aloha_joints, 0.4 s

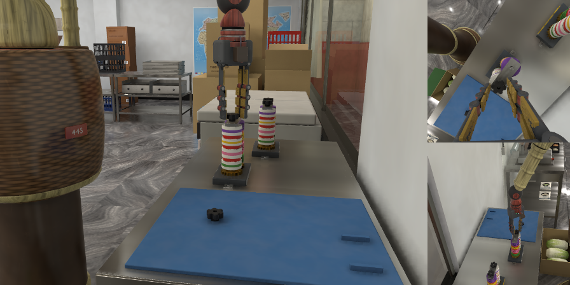R joints -36 19 42 92 0 26 65, 450 304 193, 0 0 -100, 49 87 0, 41. Torso joints 490. Base. Camera 935 -570 361, -51 82 -25, 85 53 0
[-0.624, 0.329, 0.741, 1.609, 0.008, 0.454, 1.128, 0.31, 0.490, 0.000, 0.000, 0.000]

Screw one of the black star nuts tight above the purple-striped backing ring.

[-0.624, 0.333, 0.739, 1.604, 0.008, 0.463, 0.297, 0.31, 0.490, 0.000, 0.000, 0.000]
